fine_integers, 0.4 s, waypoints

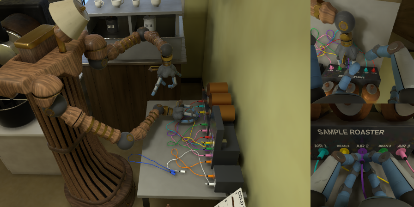R 750 339 60, 94 26 -23, 3 -73 -68, 8, tips 0 -17 179, 16 0 178, 0 11 179, -11 0 178. L 528 356 278, 0 0 -100, -91 41 0, 23, tips 0 22 163, 144 0 159, 0 -21 163, -146 0 158. Base. Camera 950 -1030 1328, -27 72 -64, 95 31 -5
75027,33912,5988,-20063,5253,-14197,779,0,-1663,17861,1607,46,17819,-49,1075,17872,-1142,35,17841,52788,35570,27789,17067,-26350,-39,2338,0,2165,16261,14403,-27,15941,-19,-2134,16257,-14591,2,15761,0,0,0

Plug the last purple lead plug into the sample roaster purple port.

76697,34381,5045,-20073,5243,-14167,0,0,-730,17332,409,39,17215,-49,-325,17072,56,18,17140,52765,35580,27796,17066,-26349,-23,2337,0,2200,16336,14698,-26,15658,-18,-2122,16261,-14546,2,15795,-3,3,-5
